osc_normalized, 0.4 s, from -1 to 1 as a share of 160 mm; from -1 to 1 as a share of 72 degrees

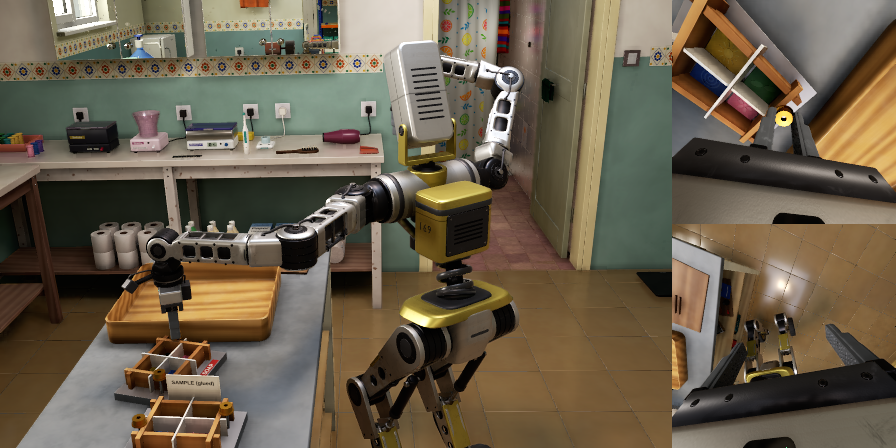R 356 -190 364, 0 0 -100, 0 -100 0, 110. L 61 701 77, 0 0 -100, 96 -26 0, 23. Base. Camera -1295 1078 831, 80 -48 -35, -52 -85 -3

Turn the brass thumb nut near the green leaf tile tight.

[0.000, 0.000, 0.000, 0.000, 0.000, 0.000, -1.00, 0.005, 0.000, -0.001, 0.001, 0.000, -0.654, 0.77, 0.000, 0.000, 0.000]
